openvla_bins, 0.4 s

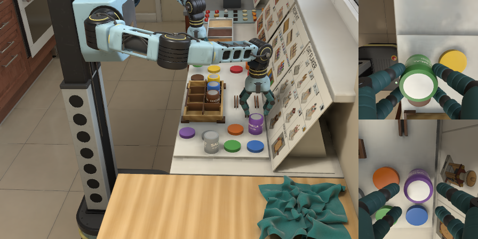R 269 -37 1528, 6 84 54, 99 1 -12, 47, tips 18 -32 131, 19 32 131, -19 32 131, -19 -32 131. L 82 -296 1974, 6 84 53, 99 1 -11, 34, tips 19 25 131, 19 -25 131, -19 -26 131, -19 26 131. Base. Camera 1673, -5 -84 -54

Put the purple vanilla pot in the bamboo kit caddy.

128 128 128 128 128 128 109 128 128 128 128 128 128 128 128 128 128 128 128 133 143 60 128 128 128 37 128 122 126 128 135 125 128 137 125 128 119 124 128 128 128
